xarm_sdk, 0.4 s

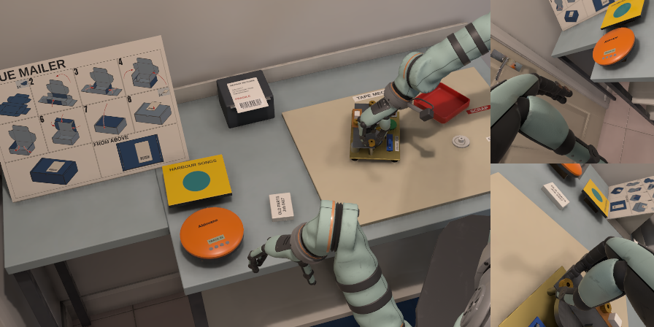R 372 -383 65, 0 0 -100, 89 46 0, 2, tips 12 29 104, 13 51 106, 6 37 55. L 392 102 194, 0 0 -100, -100 0 0, 81, tips 13 10 103, 18 -89 104, 3 -89 105. Base. Camera 84 775 1222, 33 -62 -71, -92 -39 -8
right.set_servo_cartesian([372.3, -383.0, 64.9, -179.8, 0.1, 117.5])
right.set_gripper_position(25)
right.move_thumb(12.2, 29.0, 104.0)
right.move_index(12.9, 51.5, 105.6)
right.move_middle(5.9, 36.6, 54.8)
left.set_servo_cartesian([391.5, 102.3, 193.5, 179.9, 0.1, -90.0])
left.set_gripper_position(850)
left.move_thumb(12.8, 10.3, 103.3)
left.move_index(17.8, -89.0, 104.3)
left.move_middle(3.4, -89.5, 105.3)
base.move(0.0, 0.0, 0.0)

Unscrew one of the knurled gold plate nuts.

right.set_servo_cartesian([373.9, -384.9, 65.8, -179.7, 0.3, 147.6])
right.set_gripper_position(0)
right.move_thumb(13.3, 38.7, 100.9)
right.move_index(15.0, 38.7, 101.4)
right.move_middle(5.8, 37.1, 53.2)
left.set_servo_cartesian([391.5, 102.5, 193.5, 180.0, 0.0, -90.0])
base.move(-0.1, -0.1, 0.0)
